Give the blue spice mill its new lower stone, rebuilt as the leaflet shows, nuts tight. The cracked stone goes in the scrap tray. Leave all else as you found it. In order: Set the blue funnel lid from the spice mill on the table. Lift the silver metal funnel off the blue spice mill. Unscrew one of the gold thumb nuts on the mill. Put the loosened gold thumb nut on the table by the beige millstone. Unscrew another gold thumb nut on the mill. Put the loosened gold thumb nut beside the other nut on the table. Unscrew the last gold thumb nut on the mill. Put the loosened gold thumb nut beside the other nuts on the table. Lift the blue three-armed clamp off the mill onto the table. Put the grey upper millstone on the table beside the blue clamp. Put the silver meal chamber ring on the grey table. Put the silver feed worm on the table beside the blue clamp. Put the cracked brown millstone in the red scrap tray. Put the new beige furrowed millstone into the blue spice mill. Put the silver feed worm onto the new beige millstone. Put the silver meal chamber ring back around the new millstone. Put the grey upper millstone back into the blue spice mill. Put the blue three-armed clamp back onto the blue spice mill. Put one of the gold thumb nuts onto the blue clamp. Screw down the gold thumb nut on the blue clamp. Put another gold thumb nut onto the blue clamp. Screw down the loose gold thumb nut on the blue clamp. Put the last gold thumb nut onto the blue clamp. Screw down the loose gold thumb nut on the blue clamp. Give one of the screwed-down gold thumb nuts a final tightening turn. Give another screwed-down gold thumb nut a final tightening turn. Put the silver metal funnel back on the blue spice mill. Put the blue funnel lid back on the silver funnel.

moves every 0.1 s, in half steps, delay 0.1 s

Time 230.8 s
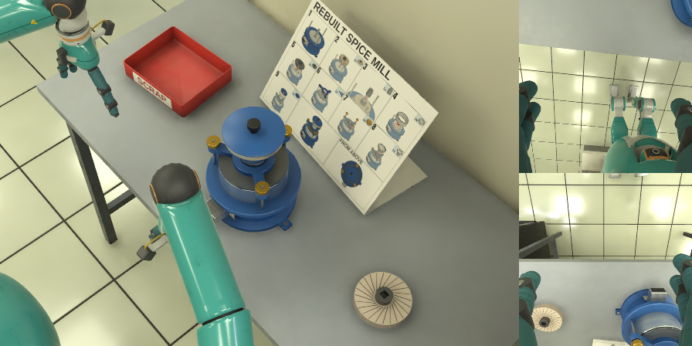C555 R468773399500600500430500571126t500425646i512574647m488574647e489745333 L416763489500600499570499429126t500575645i512426647m488426647e350741485

hold
R500496500 L500496500
R500488500e510504510 L498488500e498488498
R498476500e515502517 L498476498e497474495
R498466498e511490514 L500466500e497464493
R500458498500500498500e506478511 L500456500e500458492
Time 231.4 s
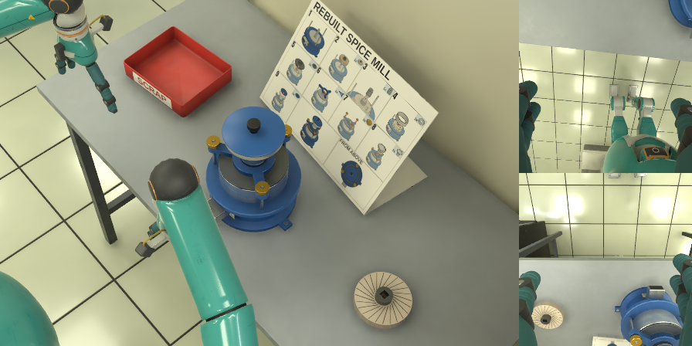C555 R467769399500600501430500571126t500425646i512574647m488574647e490746335 L416759488500600499570499429126t500575645i512426647m488426647e349738485

R500448500e500466508 L498446498500500498500e500454490
R498446500e495458505 L498446498e502454490
R498454500e494458499 L498454500502500500500e502458492
R500458500e494458497 L500458500e502458492
R500458500e494458497 L500458500e500458492
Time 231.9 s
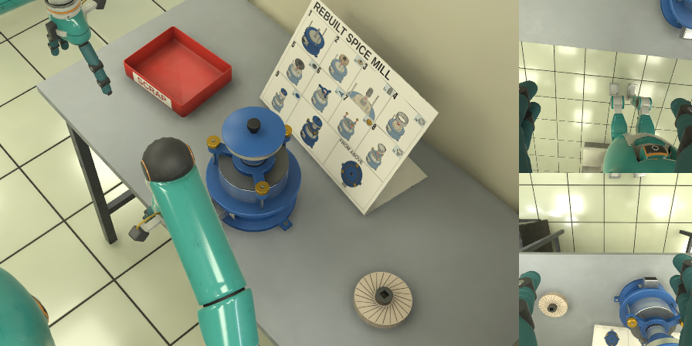C555 R467756398501600501430500571126t500425646i512574647m488574647e490736337 L415745488501600500570499429126t500575645i512426647m488426647e350726482

R498458500e494458497 L500458500e499458494
R498456498502500498500e493456495 L498454498e498456491
R500454498e493456495 L498454498500500498500e498456491
R500460498e493460497 L498458498e497460493
R498460500e493460497 L498458500e500458492
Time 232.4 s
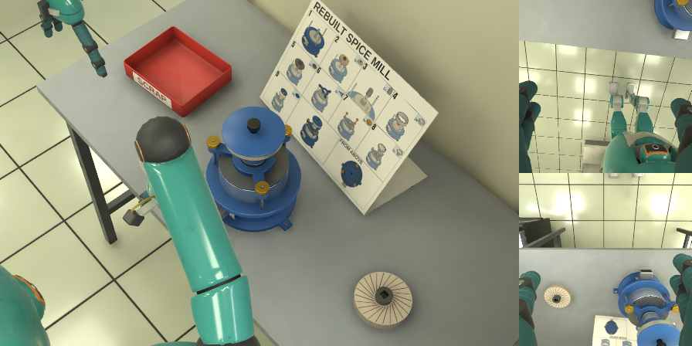C555 R467744398502600502430500571126t500425646i512574647m488574647e488724336 L415734488501600500570499429126t500575645i512426647m488426647e350713480

R498458500e491458496 L500458500e500458490
R498458500e491456496 L500458500e500458490
R500460498e491458494 L498460498502500500500e498458489
R500456498e487456493 L498456500e499456485
R500458500e485456495 L500458500e501456482
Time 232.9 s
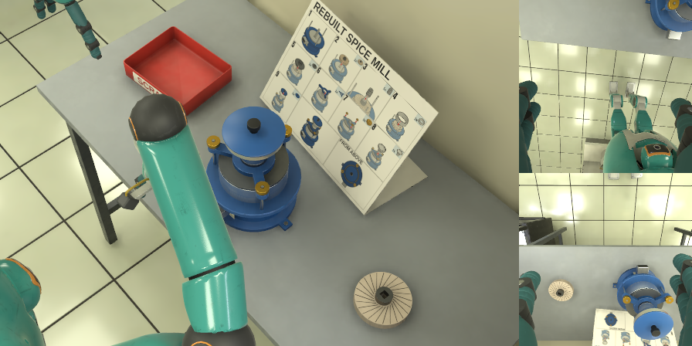C555 R467731397502600502430500571126t500425646i512574647m488574647e486712335 L414721487502600501570499429126t500575645i512426647m488426647e349701477

R500462502e483460495 L502464502e504458478
R502472502e481464492 L504474503e505462476
R505486505498500502500e481470492 L505488505498500502500e507472475
R507498505e488484498 L507500507498500502500e509486483
R507506505 L507508507498500502500
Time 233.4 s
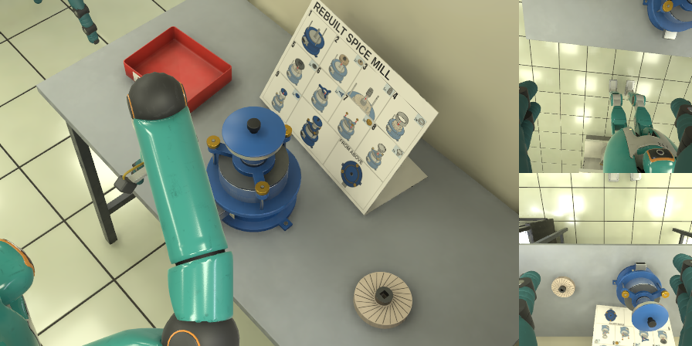C555 R467723398501600501430500571126t500425646i512574647m488574647e481701333 L415713488501600500570499429126t500575645i512426647m488426647e351691471

L503508505
R498494500500500500500
hold
hold
B502499501
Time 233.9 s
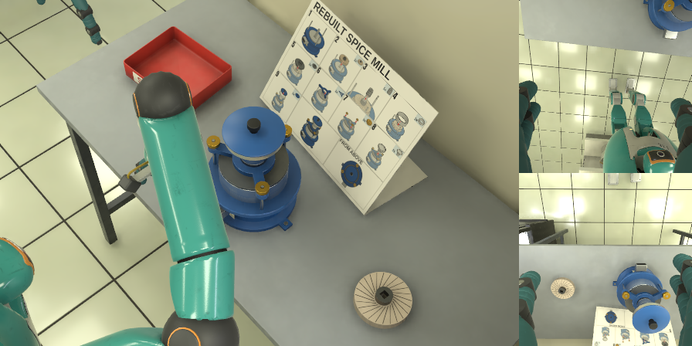C555 R468724399500600500430500571126t500425646i512574647m488574647e481701334 L416715489500600499570499429126t500575645i512426647m488426647e352691470

B508495503
B518490505
B529485508
B538480512
B546476514
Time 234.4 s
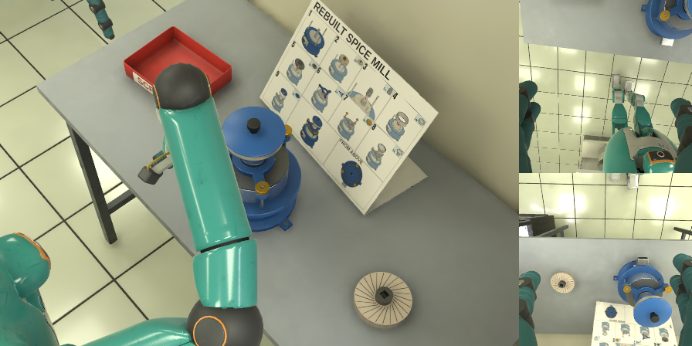C555 R476724403501600500429500570126t500425646i512574647m488574647e489701338 L423714492501600499572499430126t500575645i512426647m488426647e358691472

B551474516
B554472517
B556471518
B557471517
B555472517
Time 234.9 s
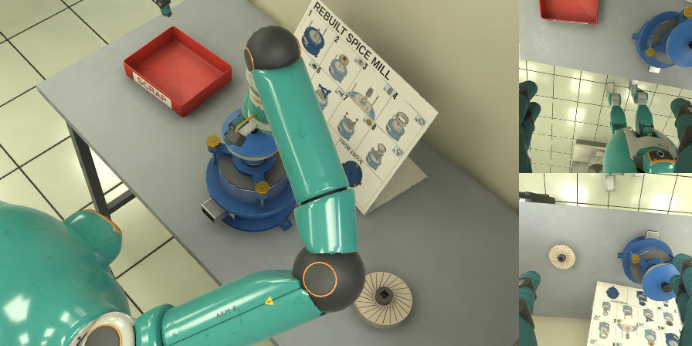C555 R506724421500600500424500565126t500425646i512574647m488574647e521701356 L446714507501600499576499435126t500575645i512426647m488426647e382691482

B550474516
B545476514
B537480511
B529485509
B519490506
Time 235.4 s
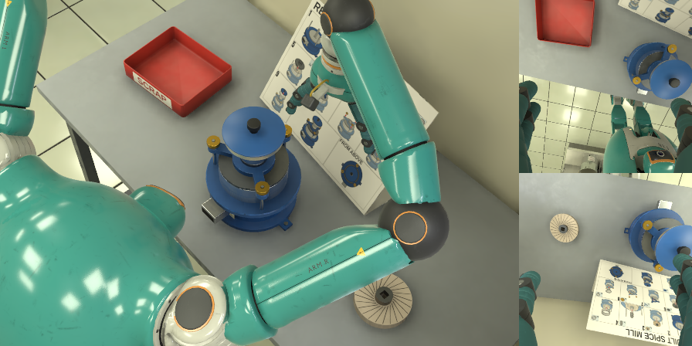C555 R530724438500600500421500561126t500425646i512574647m488574647e550701374 L466715520500600499579499439126t500575645i512426647m488426647e404691492

B509495503
hold
hold
hold
hold
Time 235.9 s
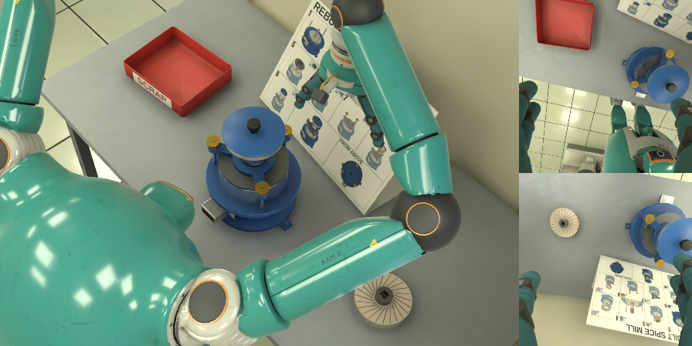C555 R532724439500600500420500560126t500425646i512574647m488574647e555701377 L468714521501600499580499440126t500575645i512426647m488426647e408691494

hold
hold
hold
hold
hold
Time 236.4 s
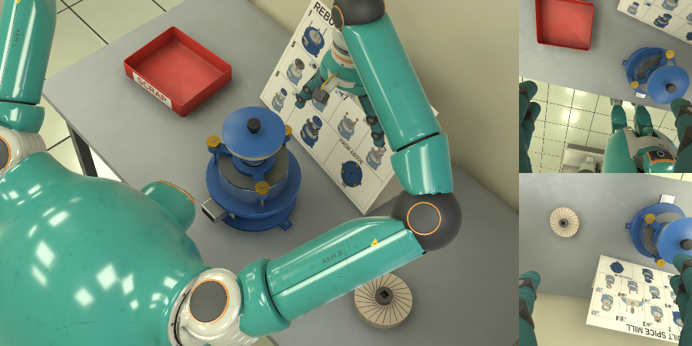C555 R533724440500600500420500560126t500425646i512574647m488574647e555701377 L468714521501600499580499440126t500575645i512426647m488426647e408691494

R508526502e503500486 L514518480t500498500i500502500m500502500e493492497
R514554503e505498473 L526536458502500502500t500490500i500510500m500510500e487492493
R520574500e510508469 L534548441t500488500i500512500m500512500
R524586501e517524477 L542556433500498500500t500489500i500511500m500511500
R526596503e522538482 L546562429500498498500t500492500i500511500m500511500
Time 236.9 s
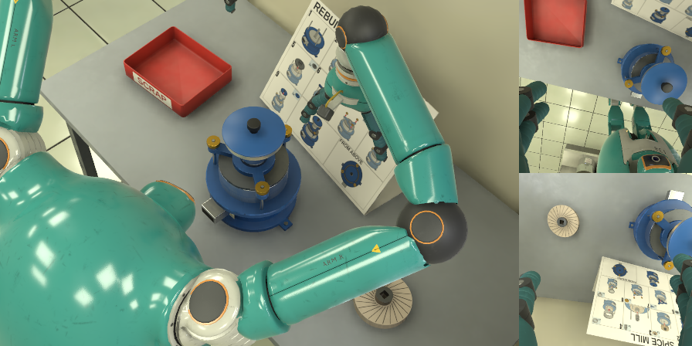C555 R536737440500600500420500561126t500425646i512574647m488574647e556702373 L474723511499600500580501440111t500565646i512436647m488436647e406690493

R526598503e521540486 L544564429t500494500i500511500m500511500
R526594503e517534487 L545560427t500494500i500511500m500511500
R524594503500500500500 L542560429t500494500i500511500m500511500
R524594503 L542560429t500493500i500511500m500511500
R524592503 L544560431498498498500t500493500i500511500m500511500
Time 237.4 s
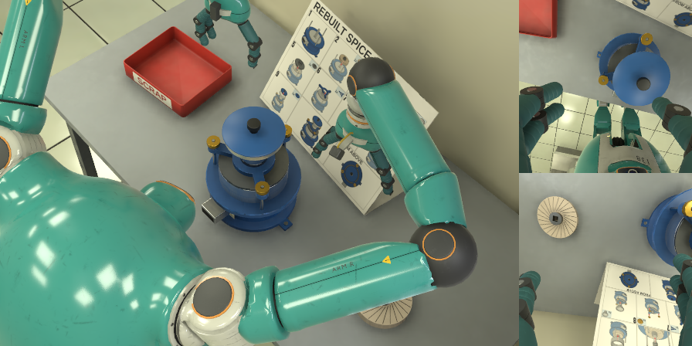C555 R543764441500600500420500561126t500425646i512574647m488574647e562712369 L487740492500600501581501441086t500555646i512452647m488452647e412692494

R524594503 L543566433t500492500i500511500m500511500
R524590503 L538566440t500491500i500512500m500512500
R516572501 L524558460t500491500i500505500m500505500
R506550501 L510548481t500491500i500505500m500505500
R500526500 L501528494t500491500i500503500m500503500
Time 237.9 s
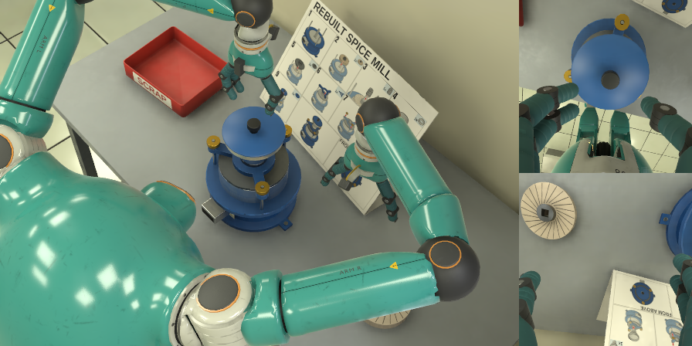C555 R549787442500600500420500560126t500425646i512574647m488574647e565723369 L496757477500600500581500442060t500543646i512466647m488466647e422696492

R500508500 Lt500498499i500504499m500504499
L500500500t500487497i500513497m500513497
Lt500495500i500501500m500501500
Rt500504500i500496500m500496500 L502504500t500488498i500507499m500507499
Rt500512500i500488500m500488500 L506526499t500499501i500497501m500497501
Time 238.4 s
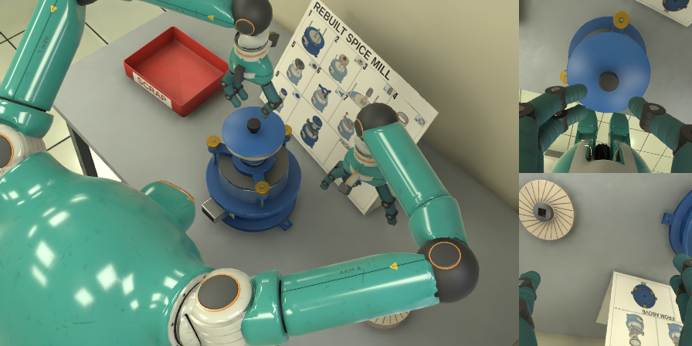C555 R549789442500600500420500561126t500425646i512574647m488574647e565724369 L496760476500600500581500442041t500531645i512473646m488473646e423697493

L511548498t500502501i500496501m500496501
Rt500510499i500489499m500489499 L507554497t500504501
Rt500507499i500490499m500490499 L503550496
Rt500506500i500489500m500489500 L500538498
Rt500506500i500488500m500488500 L500528500
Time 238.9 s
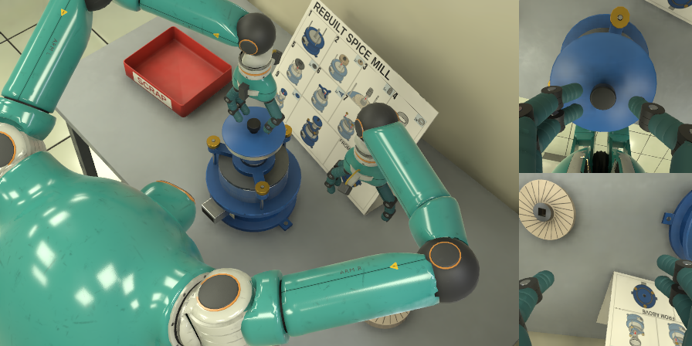C555 R549789442500600500420500561099t500440645i512556646m488556646e565724369 L498772476500600500581500442045t500532645i512470647m488470647e426702495

Rt500506500i500487500m500487500 L500514500
Rt500508500i500488500m500488500 L500504500
Rt500508500i500488500m500488500
Rt500509500i500488500m500488500
Rt500509500i500488500m500488500
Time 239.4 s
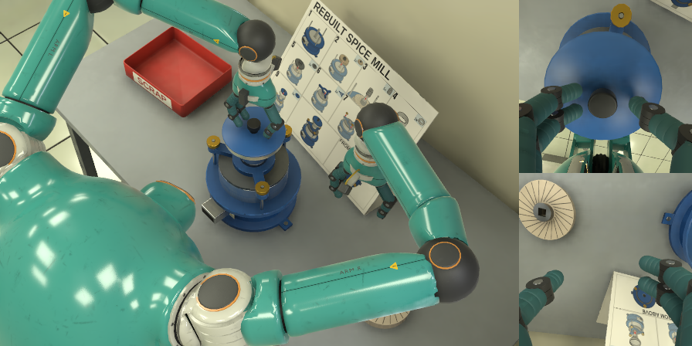C555 R549789442500600500420500561072t500450646i512539647m488539647e565724369 L498775476500600500581500442045t500532645i512469647m488469647e426704495

Rt500509500i500489500m500489500
Rt500509500i500495500m500495500
Rt500512500i500496500m500496500 Lt500495500i500506500m500506500
Rt500512500
Rt500503499i500496499m500496499 Lt500495500
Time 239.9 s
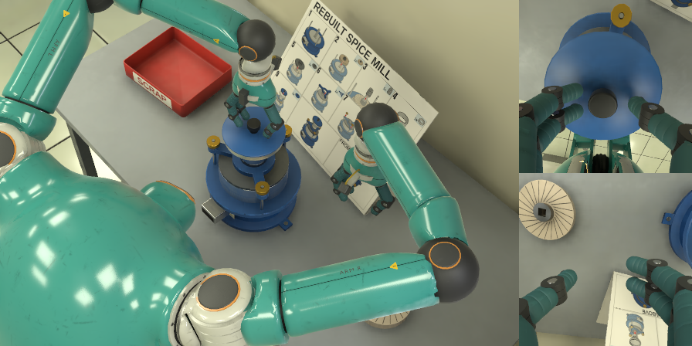C555 R549789442500600500420500561048t500463646i512528647m488528647e565724369 L498775476500600500581500442044t500531645i512470647m488470647e426704495

Rt500512497i500488497m500488497 Lt500495500i500506500m500506500
Rt500502500i500499500m500499500 Lt500495500i500506500m500506500
Rt500513498i500493499m500493499 Lt500495500i500506500m500506500
Rt500499502i500506502m500506502 Lt500495500i500506500m500506500
Rt500498501 Lt500495500i500506500m500506500
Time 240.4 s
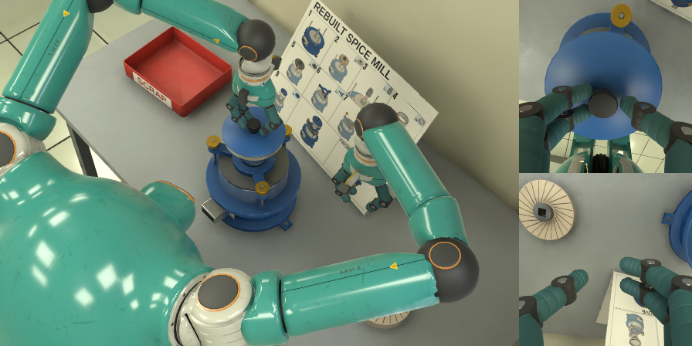C555 R549789442500600500420500561031t500474644i512522646m488522646e565724369 L498775476500600500581500442027t500523645i512479647m488479647e426704495

Lt500495500i500506500m500506500
Lt500499500i500502499m500502499
Ri500501500m500501500 Lt500494497i500506497m500505497
Lt500487495i500511496m500510496
Lt500483493i500513495m500512495
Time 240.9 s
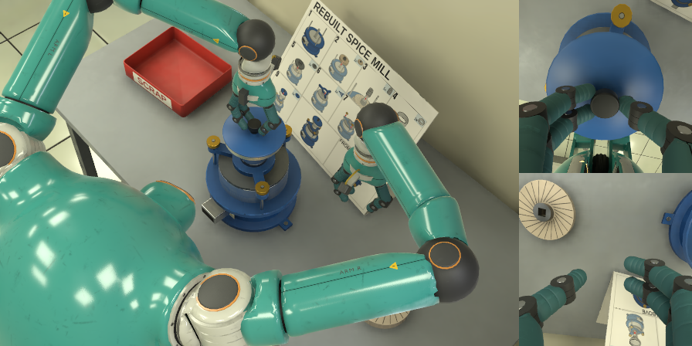C555 R549789442500600500420500561037t500472645i512526647m488526647e565724369 L498775476500600500581500442020t500520645i512482647m488483646e426704495

Lt500484494
L500494500i500513495m500512496
L500482500
L493466505
L478452510
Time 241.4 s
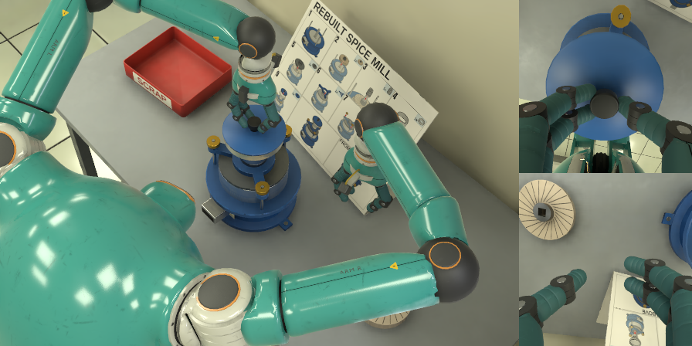C555 R549789442500600500420500561037t500472645i512526647m488526647e565724369 L498772476500600500581500442018t500519645i512483647m488484646e426703495

L453460520
L426488533
L410510542
L404518543500500502500e406504525
L404514543e405504516
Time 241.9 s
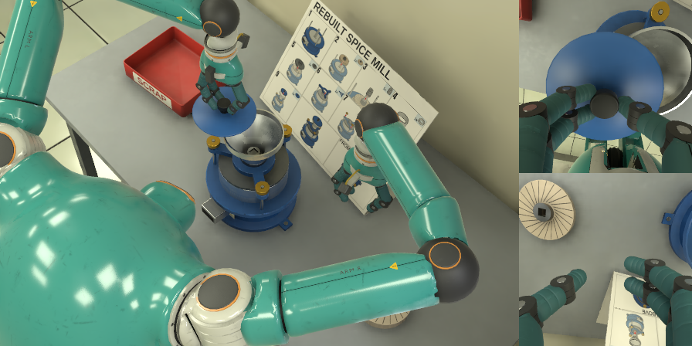C555 R549789442500600500420500561037t500472645i512526647m488526647e565724369 L480768484501600500581500442018t500519645i512483647m488484646e409701500

L407508541e402508512
L409518539e407516508
L417538537e417524506
L437560529e442528507
L460582519e469532510
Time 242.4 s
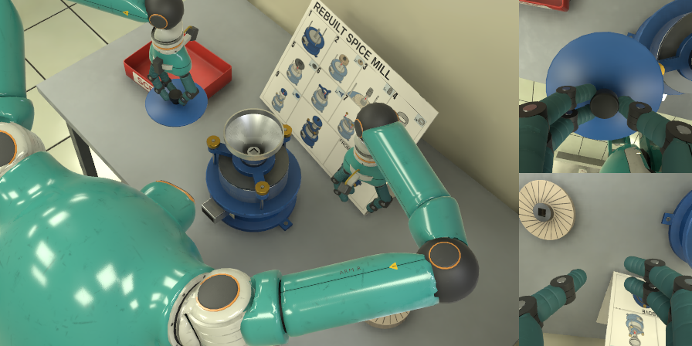C555 R549789442500600500420500561037t500472645i512526647m488526647e565724369 L455775495500600500581500442018t500519645i512483647m488484646e383704503

L478598508e493540517
L491600502e511538516
L498604500e523540519
L500602498e525544519
L500602500e527548519
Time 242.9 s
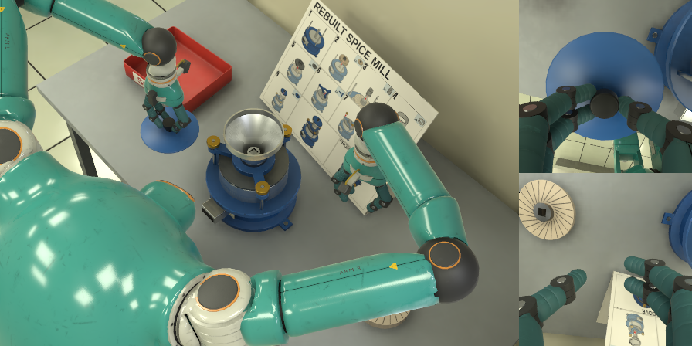C555 R549789442500600500420500561037t500472645i512526647m488526647e565724369 L451800497500600500581500442018t500519645i512483647m488484646e382715507

L500600500e528548516
L498590498e524546513
L500568500e519536508
L500546500498500500500e513526507
L500516500
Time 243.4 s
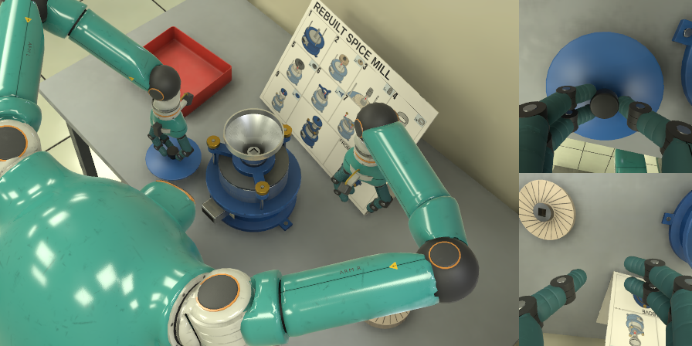C555 R549789442500600500420500561037t500472645i512526647m488526647e565724369 L451826497499600500581501442018t500519645i512483647m488484646e389727511

hold
hold
hold
L500502500
L500508500
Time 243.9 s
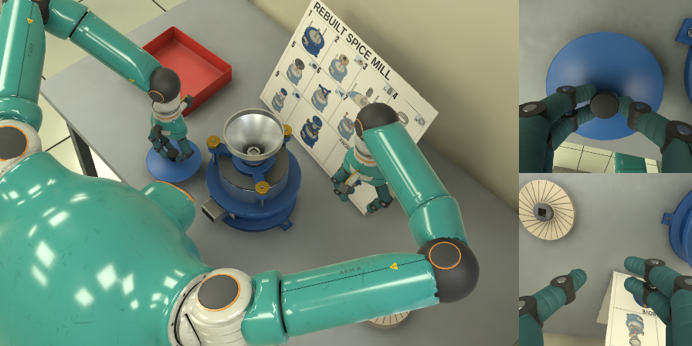C555 R549789442500600500420500561037t500472645i512526647m488526647e565724369 L451827496500600500581500442018t500519645i512483647m488484646e390728512

L500510500
L500510500
L500510500
L500510500
L500508500
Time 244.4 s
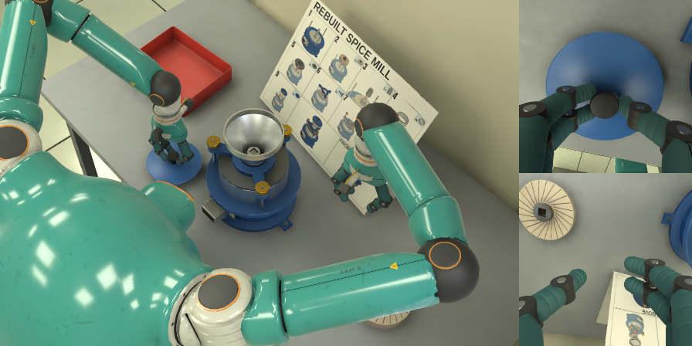C555 R549789442500600500420500561037t500472645i512526647m488526647e565724369 L451830497499600500581500442018t500519645i512483647m488484646e390730512

L500506500
L500506500
L500506500
L500504500
L500504500
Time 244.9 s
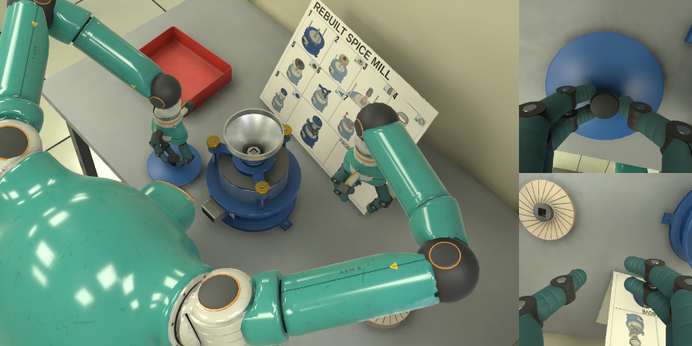C555 R549789442500600500420500561037t500472645i512526647m488526647e565724369 L451832496500600500581500442018t500519645i512483646m488484646e391731512

L500500500
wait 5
Lt500492497i500506498m500506498
Lt500499500i500501500m500501500
Lt500502500i500499500m500498500
L500496500t500503500i500497500m500497500
L500480500t500504500i500496500m500496500
L500458500t500508500i500491500m500491500
L500438500t500515500i500484500m500483500
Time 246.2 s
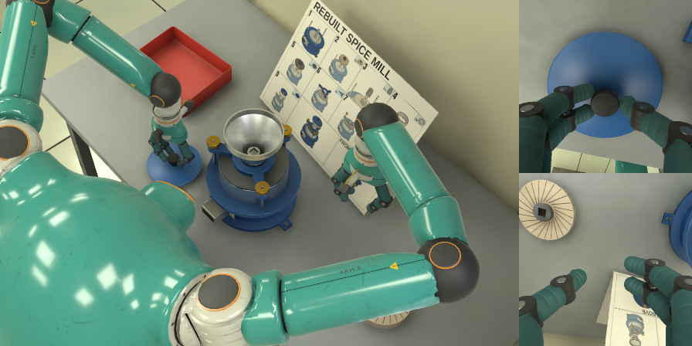C555 R549789442500600500420500561037t500472645i512526647m488526647e566724369 L451830497500600500581500442025t500522645i512480647m488481647e390730512

L500424500t500522500i500478500m500477500
L500414500500500500500t500526500i500474500m500473500
L500404502t500526500i500472500m500472500e475448483
L500400500t500528500i500474500m500474500
L500400500t500524500i500475499m500476499
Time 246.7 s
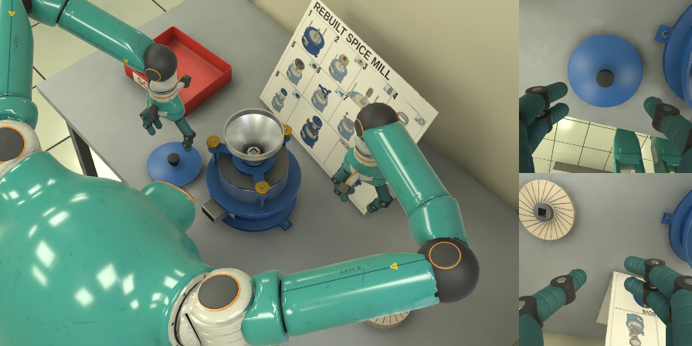C555 R549789442500600500420500561037t500472645i512526647m488526647e565724369 L451811497500600500581500442076t500548646i512455647m488455647e383719509

L502402500t500515499i500485499m500484499
L506402501t500507499i500492499
L518406493e507458483
L536418484t500501500i500499500
L562442473502500500500
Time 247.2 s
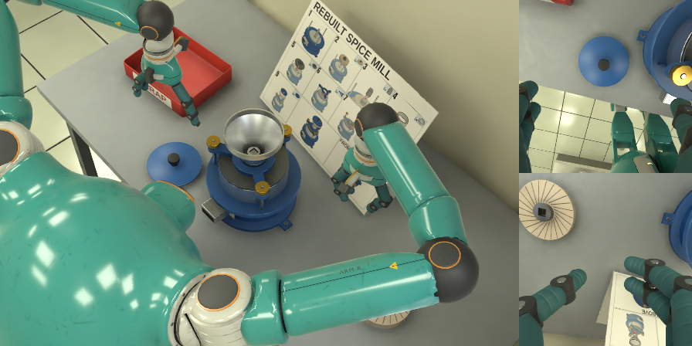C555 R549789442500600500420500561037t500472645i512526647m488526647e565724369 L453781496500600499581499442126t500575645i512426647m488426646e379708504

L582470465
L591486461
L593490461
L591488461e598488480
L589484460e591486473
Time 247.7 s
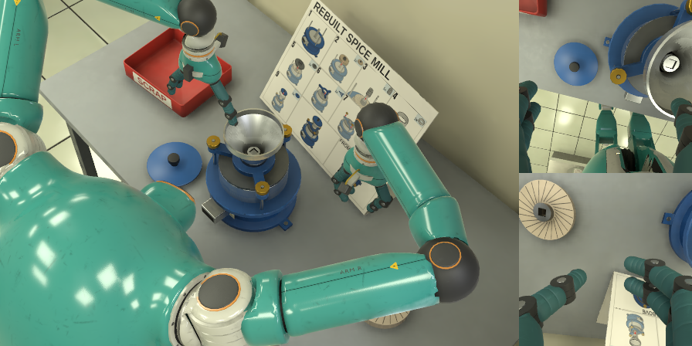C555 R549789442500600500420500561037t500472645i512526647m488526647e566724369 L472771487500600500581500442126t500575646i512426647m488426646e402703502

L587484462
L582490465
L556512476
L529528487
L509524496
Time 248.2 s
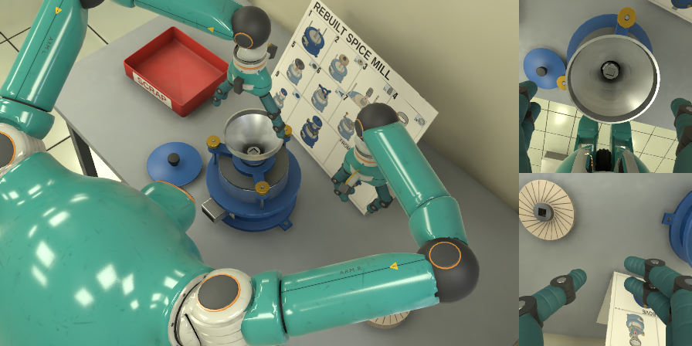C555 R549789442500600500420500561037t500472645i512526647m488526647e565724369 L496769476499600500581500442126t500575646i512426647m488426647e424702495

hold
hold
L500500500
hold
Lt500504497i500495498m500495498
Lt500514492i500486493m500486493
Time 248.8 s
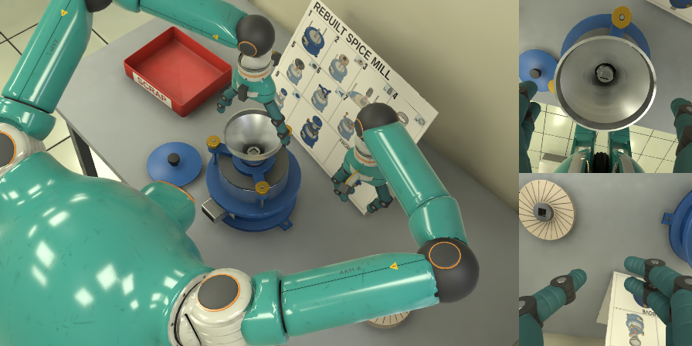C555 R549789442500600500420500561037t500472645i512526647m488526647e565724369 L497772476500600500581500442126t500575646i512426647m488426647e426703495

Lt500522484i500477486m500477486
Lt500522483i500477484m500476484
Lt500515487i500483488
Li500491493
Lt500503497
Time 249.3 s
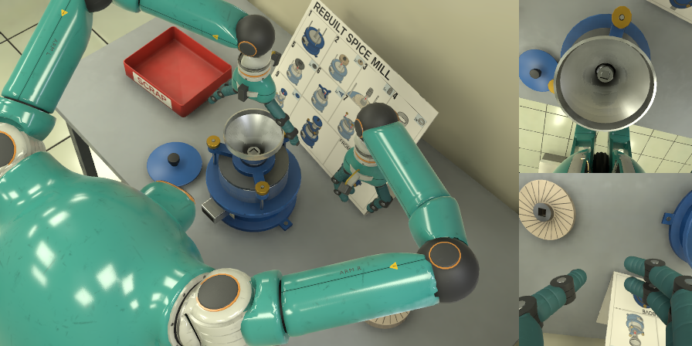C555 R549789442500600500420500561037t500472645i512526647m488526647e565724369 L497772476500600500581500442126t500597630i512404633m488403633e426703495

hold
L500502500t500496504i500505503m500504503
L500508500t500488510i500513508m500513508
L500516500t500488510
L500518502t500487510i500511507m500511506
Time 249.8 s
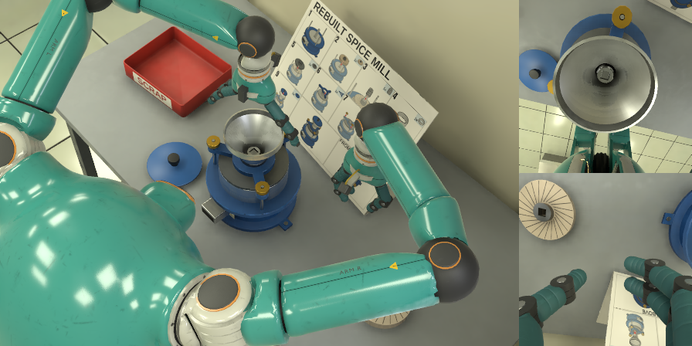C555 R549789442500600500420500561037t500472645i512526647m488526647e565724369 L497773476500600500581500442126t500595632i512406634m488405634e426704496

L500518502t500488508i500509506m500509505
L500518500t500495504m500506504
L500518500t500496503i500506504
L500518500t500497502i500506503m500503502
L500520500m500504503
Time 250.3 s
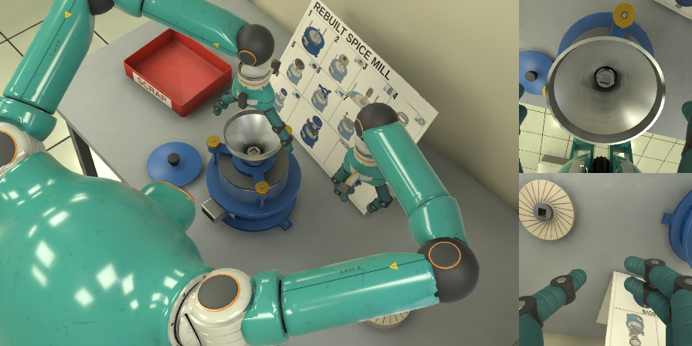C555 R549789442500600500420500561037t500472645i512526647m488526647e565724369 L497778476500600500581500442126t500583641i512417641m488416640e426706497

L500520500m500504503
L500516500t500500499i500499500m500499500
L500508500t500495502i500504502m500503501
Lt500499500i500499500m500503501
Lt500494503i500505502m500508504
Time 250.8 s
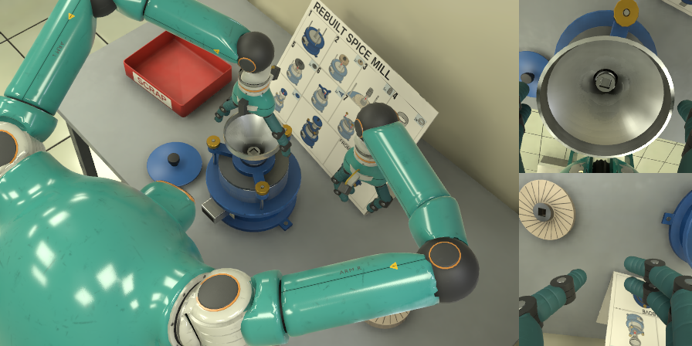C555 R549789442500600500420500561037t500472645i512526647m488526647e565724369 L497782476500600500581500442126t500580642i512420643m488418642e427708497

L500500500t500488505i500509503m500512505
Lt500500501i500503502m500501501
Lt500501501i500502502m500503501
Lt500502500i500507501m500505500
Lt500497500i500507501
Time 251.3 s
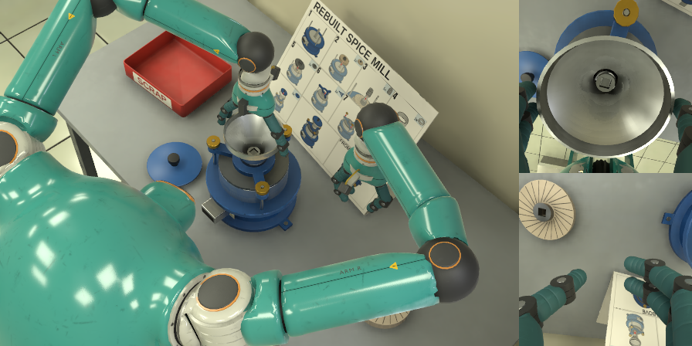C555 R549789442500600500420500561037t500472645i512526647m488526647e565724369 L497782476500600500581500442126t500576645i512425646m488426646e427708497

Lt500495500m500506500
Lt500495500i500504500m500502500
Lt500496500i500504500m500500501
Lt500496500i500504500
Lt500496501i500503501m500505501
Lt500490503i500509502m500511502
Lt500483504i500515503m500516502
Lt500482504
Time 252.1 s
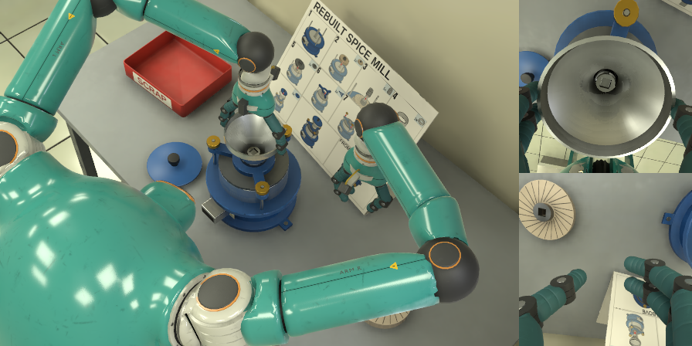C555 R549789442500600500420500561037t500472645i512526647m488526647e565724369 L497782476500600500581500442118t500569646i512434647m488434647e427708497

L500498500t500481503i500515502m500515502
L500488500
L500476500
L500458500i500516503m500516502e496476491
L499444506500498500500e492472490
L492442531500488502500e480478496
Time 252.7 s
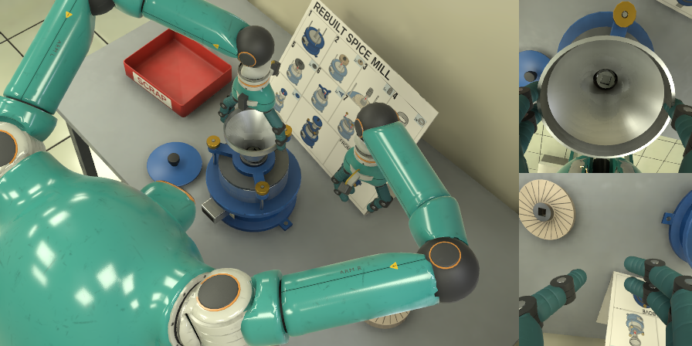C555 R549789442500600500420500561037t500472645i512526647m488526647e565724369 L497777476500600500581500442116t500568646i512434646m488434647e426705496

L487448559500476500500e471484505
L481470580500470500500e467494512
L476494591500466502500e468506516
L476504595500464500500
L476516593500464500500
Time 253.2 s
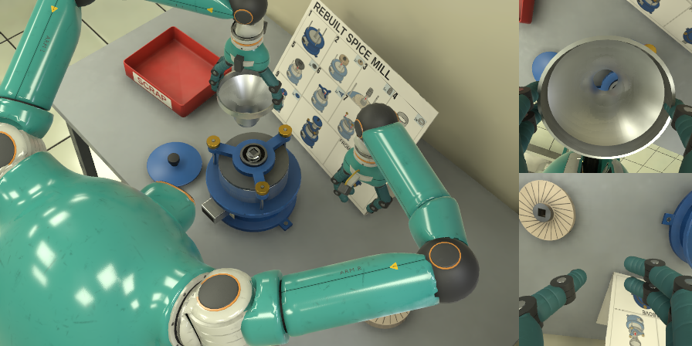C555 R549789442500600500420500561037t500472645i512526647m488526647e566725369 L493767493500600500592500461116t500568646i512435647m488434646e419703498

L477540585500466500500
L481560580502468500500
L484578564502474500500
L486588550502478500500
L490592543500480498500
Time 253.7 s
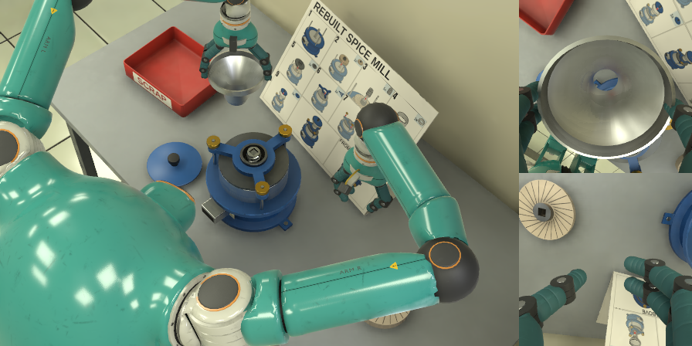C555 R549789442500600500420500561037t500472645i512526647m488526647e565724369 L488780516499600500600501491116t500568646i512435647m488434646e414711504

L490594539500484498500e506544513
L492596531500486500500e510544510
L493594525502488500500e513548509
L495580515e511542506
L499554506
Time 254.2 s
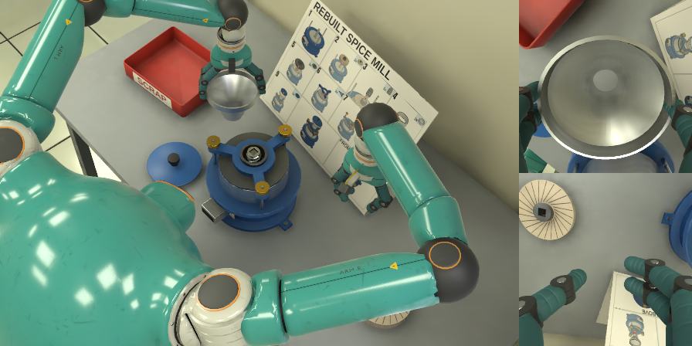C555 R549789442500600500420500561037t500472645i512526647m488526647e565724369 L485807526499600500600501507116t500568646i512435647m488434646e417725507

L500528498500500500500
L498508498
hold
hold
L500500500
L500504500
